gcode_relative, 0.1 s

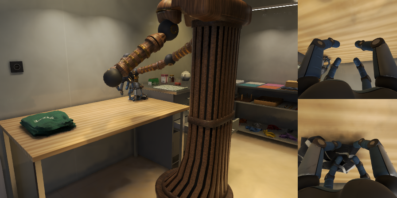R 864 -193 824, 0 0 -100, 71 71 0, 59, tips 0 -40 179, 39 0 179, 0 39 179, -38 0 178. L 562 208 1004, 35 -14 -93, -41 87 -29, 72, tips 0 46 179, 46 0 179, 0 -46 179, -46 0 179. Base. Camera -762 1294 1319, 68 -70 -22, -72 -69 0

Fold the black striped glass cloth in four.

T1 G91 G1 X0.0 Y0.0 Z0.0 A0.0 B0.0 C0.0 S60.7
T2 G91 G1 X0.0 Y0.0 Z0.0 A0.0 B0.0 C0.0 S72.2
